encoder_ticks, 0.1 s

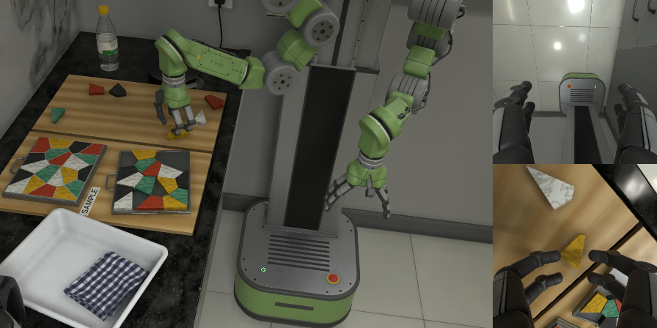R joints 68 -49 68 97 113 157 2, 178 -433 46, 1 0 -100, 74 67 1, 36, tips 19 -26 131, 18 26 131, -18 26 131, -18 -26 131. L joints -22 -37 72 76 122 145 -126, 380 77 26, 0 0 -100, 0 -100 0, 126, tips 18 74 147, 18 -74 147, -18 -74 147, -18 74 147. Torso joints 705. Base. Camera 1355 -162 978, -75 -4 -66, -11 99 7
2823,1493,2824,3151,3336,3829,2075,36,19,-26,131,18,26,131,-18,26,131,-18,-26,131,1799,1629,2868,2913,3439,3697,616,126,18,74,147,18,-74,147,-18,-74,147,-18,74,147,705,0,0,2048

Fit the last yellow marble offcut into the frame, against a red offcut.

2827,1493,2813,3156,3338,3823,2079,36,19,-26,131,18,26,130,-18,26,131,-18,-26,131,1799,1629,2868,2913,3439,3697,616,126,18,74,147,18,-74,147,-18,-74,147,-18,74,147,706,0,0,2048
